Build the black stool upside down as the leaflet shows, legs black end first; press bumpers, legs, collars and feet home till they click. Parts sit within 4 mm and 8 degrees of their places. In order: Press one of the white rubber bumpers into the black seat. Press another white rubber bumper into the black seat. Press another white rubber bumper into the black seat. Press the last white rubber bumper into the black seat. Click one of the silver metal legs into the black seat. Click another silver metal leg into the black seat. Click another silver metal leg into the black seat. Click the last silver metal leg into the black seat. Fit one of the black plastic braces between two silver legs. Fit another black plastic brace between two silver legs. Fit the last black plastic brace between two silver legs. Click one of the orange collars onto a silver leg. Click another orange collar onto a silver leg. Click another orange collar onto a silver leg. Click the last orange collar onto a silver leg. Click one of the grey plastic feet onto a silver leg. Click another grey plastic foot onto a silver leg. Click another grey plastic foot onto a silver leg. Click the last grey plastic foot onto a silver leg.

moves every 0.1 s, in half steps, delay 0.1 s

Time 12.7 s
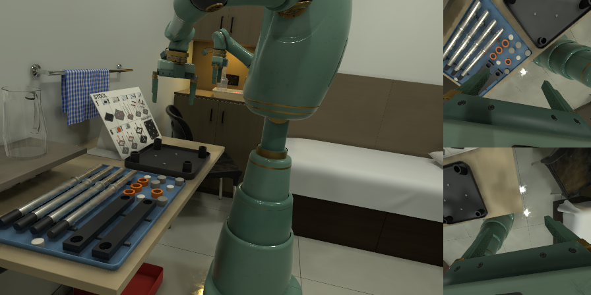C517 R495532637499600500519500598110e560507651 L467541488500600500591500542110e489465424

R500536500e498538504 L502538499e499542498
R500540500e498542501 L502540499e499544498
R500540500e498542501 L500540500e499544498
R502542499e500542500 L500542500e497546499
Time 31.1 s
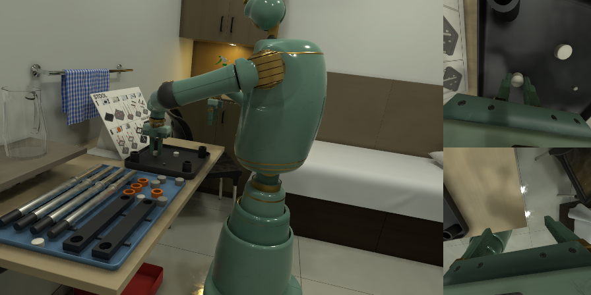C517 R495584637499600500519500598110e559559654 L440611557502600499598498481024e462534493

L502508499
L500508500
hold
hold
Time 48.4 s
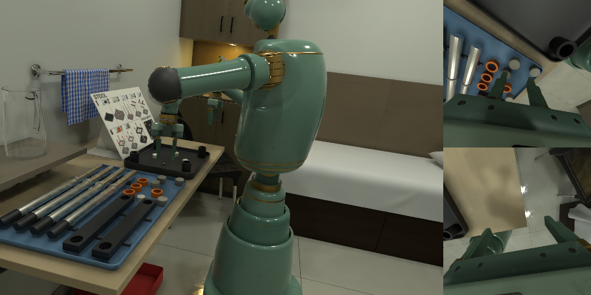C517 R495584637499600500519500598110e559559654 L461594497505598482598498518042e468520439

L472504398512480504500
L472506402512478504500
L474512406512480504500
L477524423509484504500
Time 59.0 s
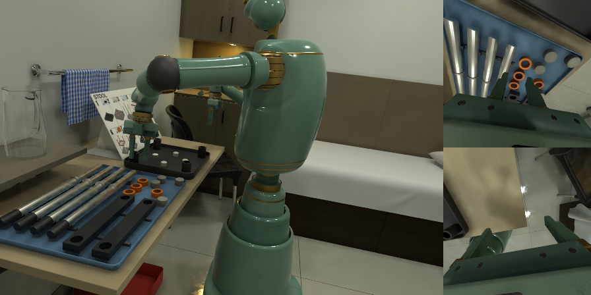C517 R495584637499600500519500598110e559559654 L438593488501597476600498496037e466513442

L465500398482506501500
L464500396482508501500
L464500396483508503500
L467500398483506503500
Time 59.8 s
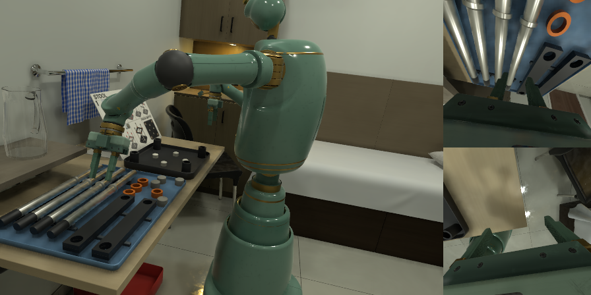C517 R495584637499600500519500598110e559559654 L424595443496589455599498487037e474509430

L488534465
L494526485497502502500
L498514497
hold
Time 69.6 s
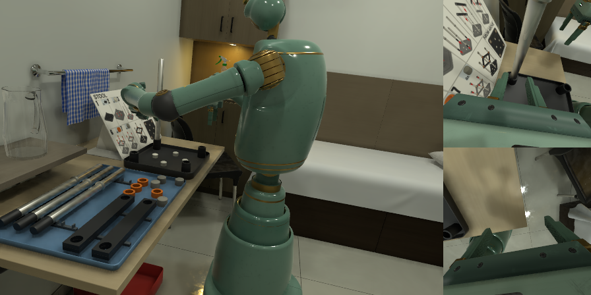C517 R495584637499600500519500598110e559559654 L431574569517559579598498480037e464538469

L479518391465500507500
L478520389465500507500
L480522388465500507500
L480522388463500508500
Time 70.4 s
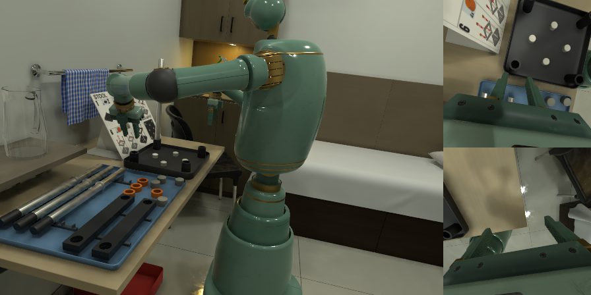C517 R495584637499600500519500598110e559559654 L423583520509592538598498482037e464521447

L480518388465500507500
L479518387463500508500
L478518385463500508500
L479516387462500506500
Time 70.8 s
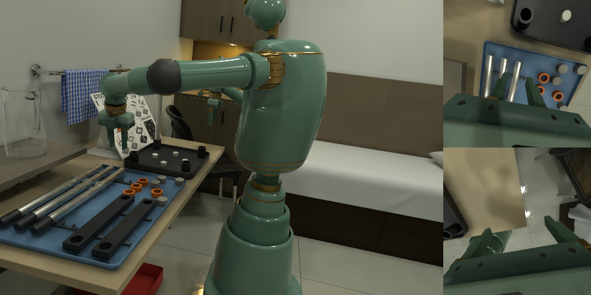C517 R495584637499600500519500598110e559559654 L419587495504599512598499482037e467515441

L479516387462498506500
L479514387463498508500
L480514384463500508500
L478514385463500508500
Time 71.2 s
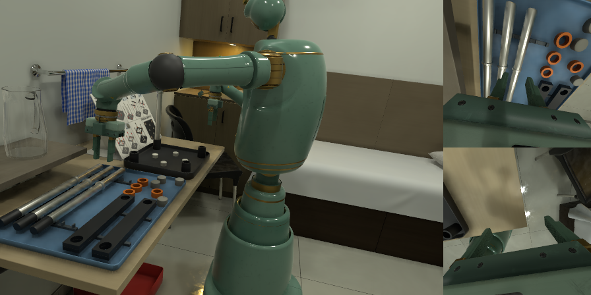C517 R495584637499600500519500598110e559559654 L415591470499599486599499483037e468512437

L479516391465498507500
L481520397465498507500
L484530414469500507500
L488538433475500505500
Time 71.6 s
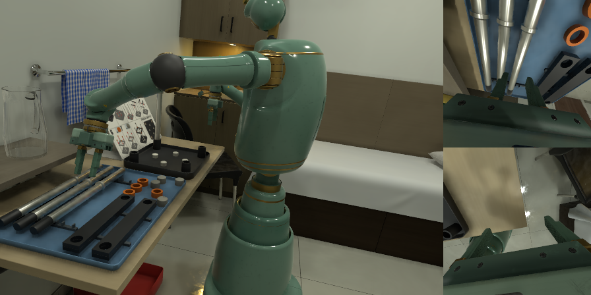C517 R495584637499600500519500598110e559559654 L411596447495592461599499484037e469511436

L493534457483500503500
L496524477489500502500
L498514489
hold
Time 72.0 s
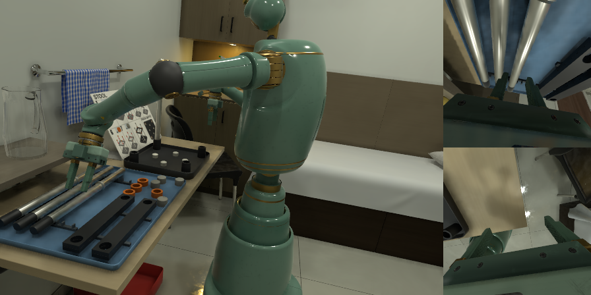C517 R495584637499600500519500598110e559559654 L410602439494587451599498484037e468516439

hold
hold
L501508502
L501518502500502500500
L500526500
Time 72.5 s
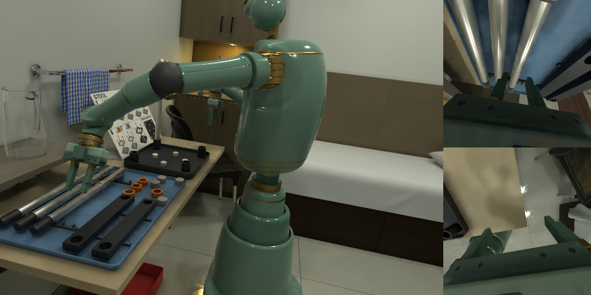C517 R495584637499600500519500598110e559559654 L410603439493587451599498484037e468517439

L498530501
L501532502
L501530502
L502522499
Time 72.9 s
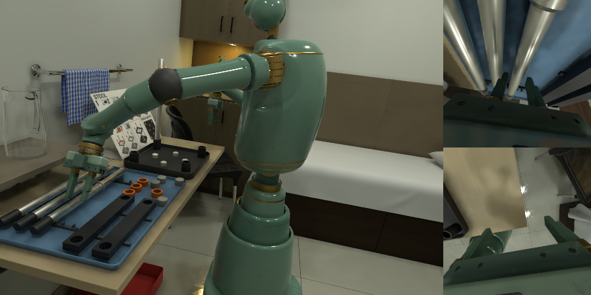C517 R495584637499600500519500598110e559559654 L410610439493587451599498483037e467521442

L502514499
hold
hold
L500500500501500502463
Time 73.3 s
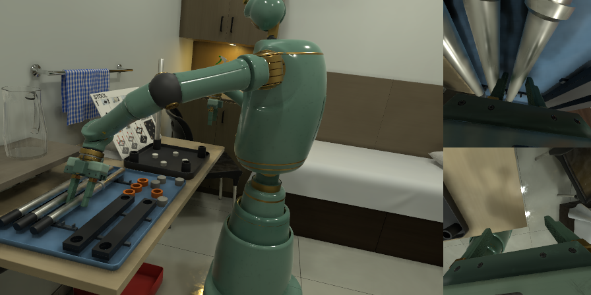C517 R495584637499600500519500598110e559559654 L410614439493587451599498483037e467523443

hold
hold
hold
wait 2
L500488500
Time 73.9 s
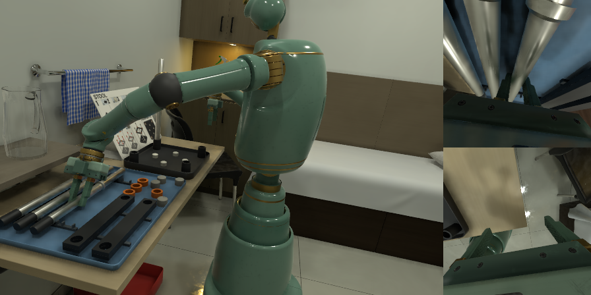C517 R495584637499600500519500598110e559559654 L410614439492587451599499483024e467523443

L500474500
L502456503
L505442509502502499500
L515440526508504498500
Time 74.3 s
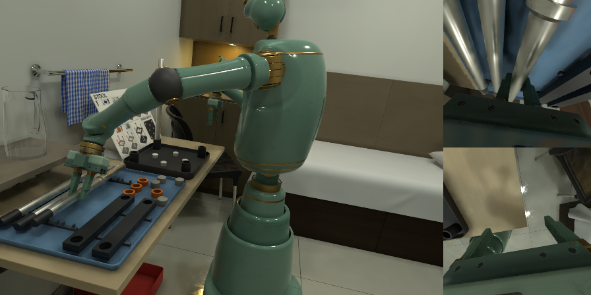C517 R495584637499600500519500598110e559559654 L410607439492587451599499483024e468520441

L528444546516504495500
L538450568524506493500
L547456584528508493500
L553456589530510492500
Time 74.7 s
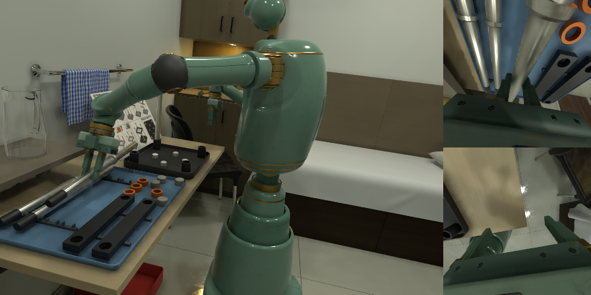C517 R495584637499600500519500598110e559559654 L416596451493593464598499478024e471512434

L555456593532510490500
L555458593531510489500
L555456593531512489500
L555454596531512489500
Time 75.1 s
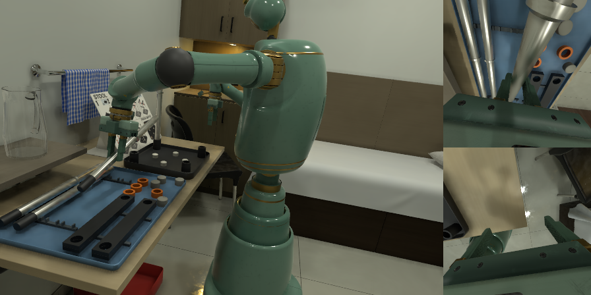C517 R495584637499600500519500598110e559559654 L428586472497599486595498470024e474508429

L555454593530510487500
L555454593530510487500
L556454595530510487500
L558456593530510487500
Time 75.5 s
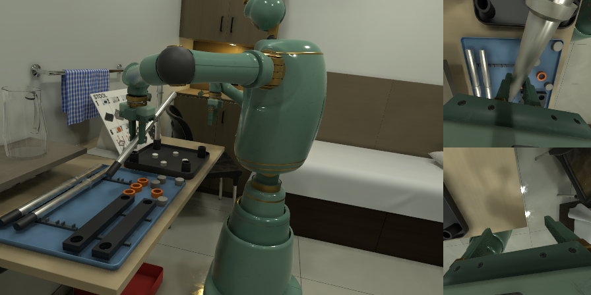C517 R495584637499600500519500598110e559559654 L440576492505600508593498462024e475507429

L559460595530512484500
L560464597530512484500
L561468599530512484500
L564472599531512482500
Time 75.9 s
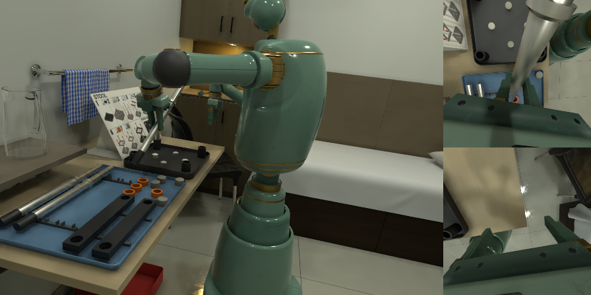C517 R495584637499600500519500598110e559559654 L452568513517594528589497454024e472508432

L564474599531510482500
L564476599529510483500
L563474598529512483500
L563472598528512481500e479532550
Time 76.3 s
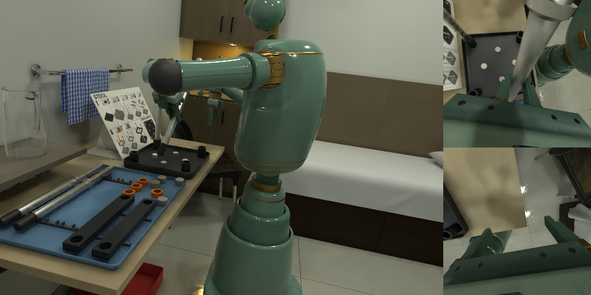C517 R495584637499600500519500598110e559559655 L465563535532583545584497447024e467515440

L563472598527510479500e482534555
L563472598527510479500e485542560
L563474595528510481500e488546563
L561480591525510480500
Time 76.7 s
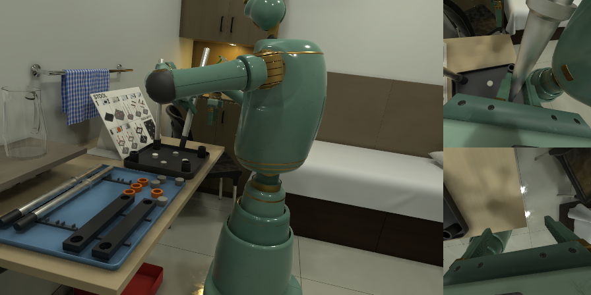C517 R495584637499600500519500598110e559559654 L479557556547567557579496439024e463522452

L554488582522508482500
L545504568517506485500
L536516553513504490500
L524516537509502492500
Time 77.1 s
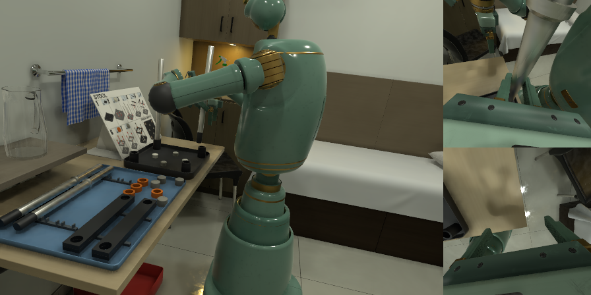C517 R495584637499600500519500598110e559559654 L489557573558553562575496434024e462532466

L516512523
L509506511
L504500502502500499500
L500498500
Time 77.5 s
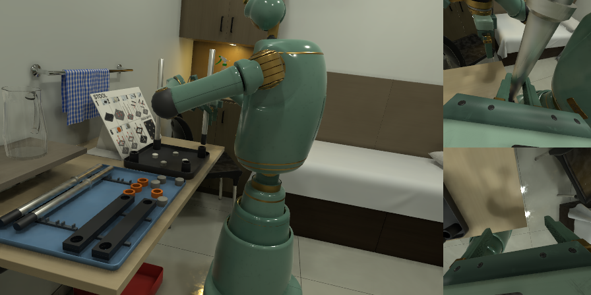C517 R495584637499600500519500598110e559559654 L492559577559550563574496433024e463536471

hold
L500500500
L497506499
L496514500
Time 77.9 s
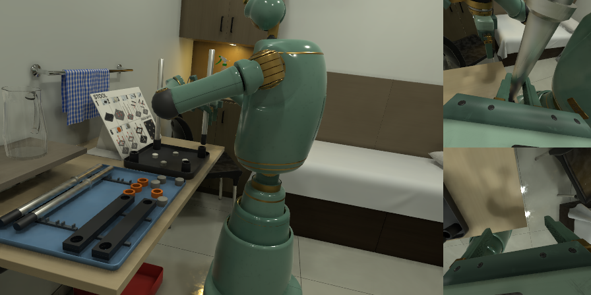C517 R495584637499600500519500598110e559559654 L492560577559549564574496433024e463537471

L497518499501500502500
L499518498
L500512500
L500508500
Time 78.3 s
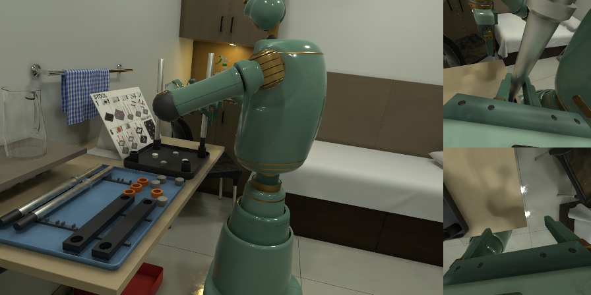C517 R495584637499600500519500598110e559559654 L491564577559549564574497433024e464539471

hold
hold
hold
L500512500
L500526500
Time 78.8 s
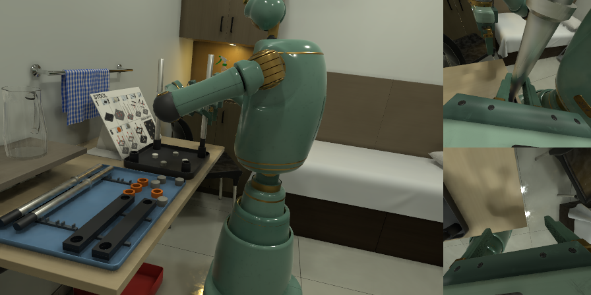C517 R495584637499600500519500598110e559559654 L491565577559549564574497433024e464539471

L502540499
L501546497
L499538498
L500526500
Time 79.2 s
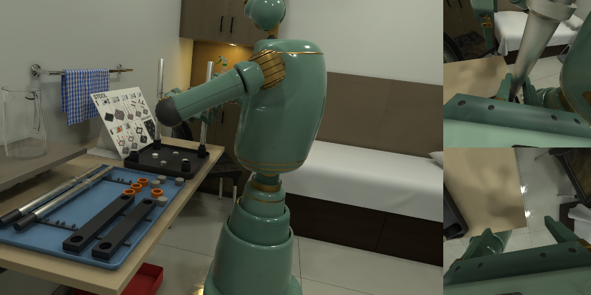C517 R495584637499600500519500598110e559559654 L491573577559549564574497433024e466543471

L500518500
L500522500
hold
hold
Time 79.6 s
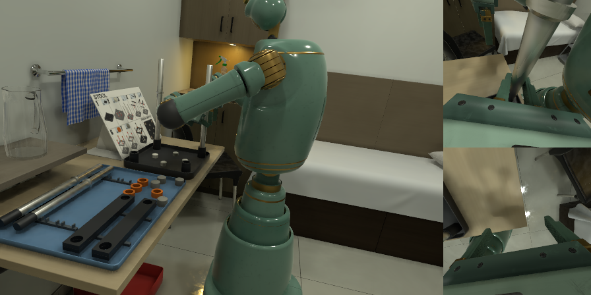C517 R495584637499600500519500598110e559559654 L491575577560548564574497433024e467544471

L500512500
L500504500
L500496500
L500492500
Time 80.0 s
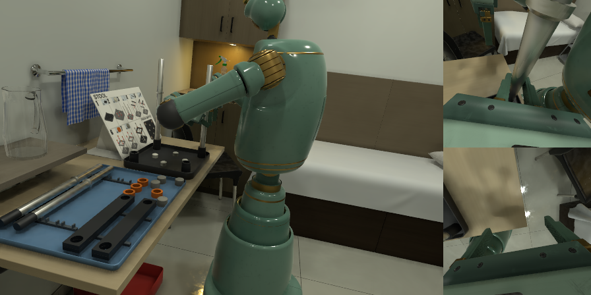C517 R495584637499600500519500598110e559559654 L491575577560548564574497433024e467544471

hold
hold
L500492500
hold
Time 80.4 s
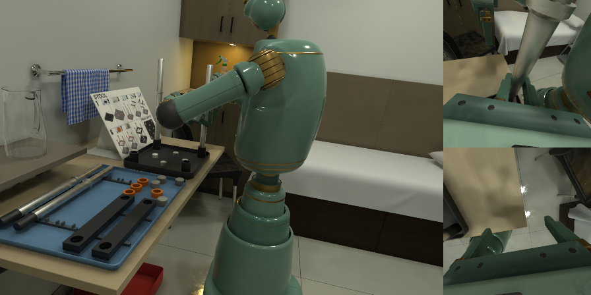C517 R495584637499600500519500598110e559559654 L491575577559548564575497433024e467544471

hold
L502498499
L502502499499500503525
L501502497
hold
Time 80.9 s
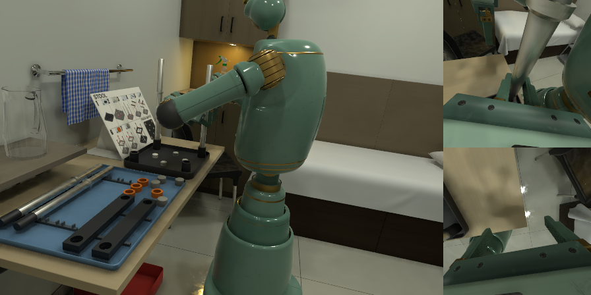C517 R495584637499600500519500598110e559559654 L491575578559549564575497434036e467544471

hold
hold
L496500493
L487496487
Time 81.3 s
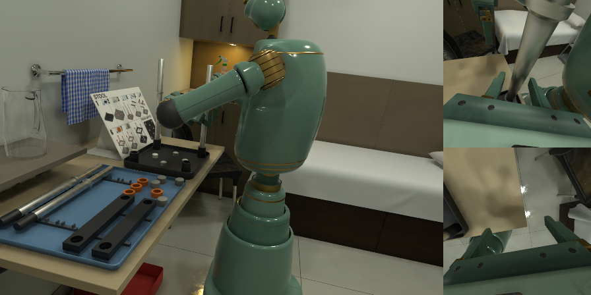C517 R495584637499600500519500598110e559559654 L491575577559549564575497433049e467544471

L474492471
L462490455498500501488
L450490439492498507500
L442494425486494511500
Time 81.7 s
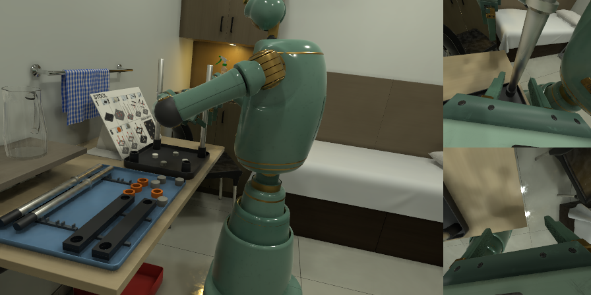C517 R495584637499600500519500598110e559559654 L484574569558551564575497434037e466542466

L438502416481492516500
L436510412476490519500
L436516412475490520500
L435520411473490521500
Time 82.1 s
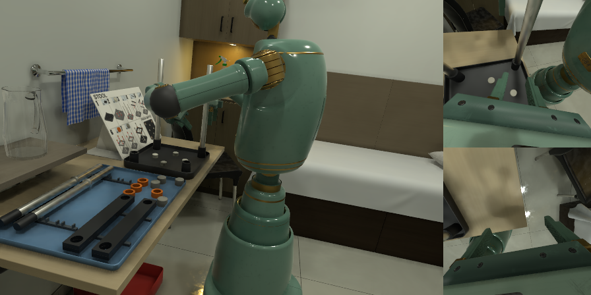C517 R495584637499600500519500598110e559559654 L470575551546567558580497440037e466532452

L434522409473488521500
L434520409472488519500
L433520407471490517500
L436520408471490517500
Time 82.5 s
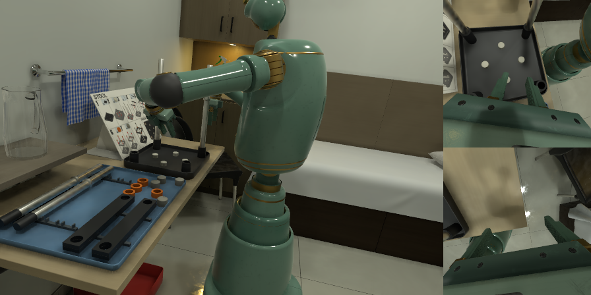C517 R495584637499600500519500598110e559559654 L456579530531583546585498447037e468523442

L435520406469488518500
L435520406469488518500
L435520406470488516500
L435518406470488516500
